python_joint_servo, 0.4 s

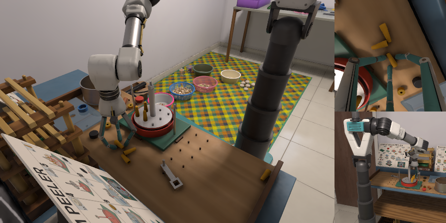R joints 52 42 -83 78 65 -67 103, 577 -311 24, 0 0 -100, 44 -90 0, 29, tips 0 -20 198, 21 11 199, -17 8 198. Torso joints 540. Base. Camera 866 172 567, -60 -53 -60, -65 76 -2
arm.servo_j([0.910, 0.734, -1.445, 1.360, 1.136, -1.163, 1.798])
arm.gripper.move(0.029)
arm.move_thumb(0.000, -0.020, 0.198)
arm.move_index(0.021, 0.011, 0.199)
arm.move_middle(-0.017, 0.008, 0.198)
torso.move(0.540)
base.move(0.000, 0.000, 0.000)

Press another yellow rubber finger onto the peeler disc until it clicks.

arm.servo_j([0.914, 0.740, -1.443, 1.372, 1.137, -1.171, 1.802])
arm.gripper.move(0.036)
arm.move_thumb(0.000, -0.022, 0.199)
arm.move_index(0.024, 0.014, 0.199)
arm.move_middle(-0.020, 0.011, 0.199)
